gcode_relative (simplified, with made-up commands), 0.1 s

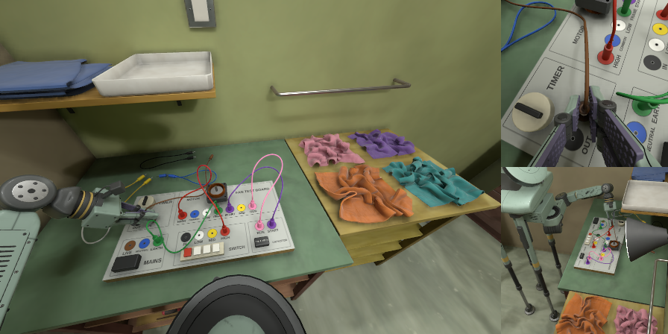R 561 243 52, 22 -53 -82, -94 -35 -2, 11. Base. Camera 237 -15 512, 72 -13 -69, -18 -98 0

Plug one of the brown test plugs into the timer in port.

G91 G1 X0.0 Y0.0 Z0.0 A0.0 B0.0 C0.0 S0.2
